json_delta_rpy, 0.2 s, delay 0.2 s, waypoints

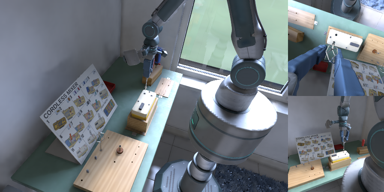R 449 -96 1052, -1 0 -100, 13 99 0, 27. Base. Camera 351 767 1661, 8 -75 -66, -97 -20 10

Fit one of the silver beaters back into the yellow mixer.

{"arm": {"position": {"x": 1.7, "y": 1.8, "z": -10.0}, "rotation": {"roll": -0.1, "pitch": -0.1, "yaw": 0.3}, "grip": 0.00}, "base": {"forward": 0.0, "left": -0.5, "turn_left": 0.0}}
